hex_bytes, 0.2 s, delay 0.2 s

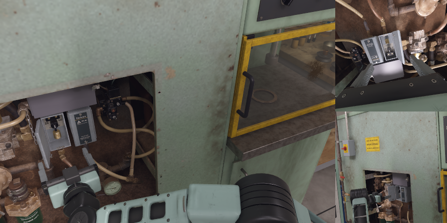R -264 552 559, -49 0 87, -87 0 -49, 100. Camera 1593, 0 58 82, 100 0 0

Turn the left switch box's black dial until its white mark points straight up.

8007FF801800800800000
